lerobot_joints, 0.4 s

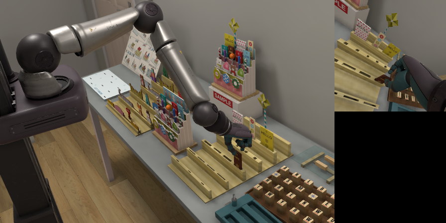R joints -12 89 -42 88 -38 -49 60, 593 -125 117, 5 1 -100, 99 9 5, 8, tips 15 30 124, 15 64 125, 6 43 74, -10 40 66, -22 39 59. Torso joints 961. Base. Camera 81 -1037 917, 25 82 -51, 92 -36 -13
{"j1.pos": -12.0, "j2.pos": 88.7, "j3.pos": -42.0, "j4.pos": 87.8, "j5.pos": -38.2, "j6.pos": -49.3, "j7.pos": 60.5, "grip.pos": 9, "thumb_x.pos": 14.6, "thumb_y.pos": 30.3, "thumb_z.pos": 123.9, "index_x.pos": 15.0, "index_y.pos": 64.2, "index_z.pos": 125.3, "middle_x.pos": 6.2, "middle_y.pos": 43.3, "middle_z.pos": 74.0, "ring_x.pos": -10.0, "ring_y.pos": 40.0, "ring_z.pos": 66.0, "little_x.pos": -21.6, "little_y.pos": 39.0, "little_z.pos": 59.5, "t1.pos": 960.8, "forward.pos": 0.0, "left.pos": 0.0, "turn_left.pos": 0.0}

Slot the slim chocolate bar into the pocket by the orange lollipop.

{"j1.pos": -11.6, "j2.pos": 89.9, "j3.pos": -41.5, "j4.pos": 86.8, "j5.pos": -37.1, "j6.pos": -49.1, "j7.pos": 59.8, "grip.pos": 1, "thumb_x.pos": 14.6, "thumb_y.pos": 34.3, "thumb_z.pos": 123.9, "index_x.pos": 15.3, "index_y.pos": 57.3, "index_z.pos": 125.4, "middle_x.pos": 5.8, "middle_y.pos": 43.2, "middle_z.pos": 74.2, "ring_x.pos": -10.0, "ring_y.pos": 40.0, "ring_z.pos": 65.6, "little_x.pos": -21.6, "little_y.pos": 39.3, "little_z.pos": 59.0, "t1.pos": 960.8, "forward.pos": 0.1, "left.pos": 0.0, "turn_left.pos": 0.0}
